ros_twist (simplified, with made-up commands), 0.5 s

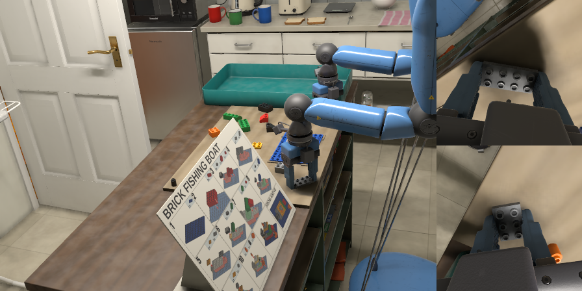R 322 -247 884, 0 0 -100, 81 59 0, 31. L 373 183 884, 0 0 -100, 79 62 0, 63. Base. Camera 228 1400 1657, 26 -85 -46, -96 -24 -11

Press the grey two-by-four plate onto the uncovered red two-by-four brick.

right_twist: {linear: {x: 0.001, y: 0.001, z: 0.014}, angular: {x: 0.00, y: 0.00, z: 0.00}}
right_gripper: {position: 0.000}
left_twist: {linear: {x: 0.002, y: -0.007, z: 0.020}, angular: {x: 0.00, y: 0.00, z: -0.03}}
left_gripper: {position: 0.053}
cmd_vel: {linear: {x: 0.000, y: 0.000}, angular: {z: 0.000}}
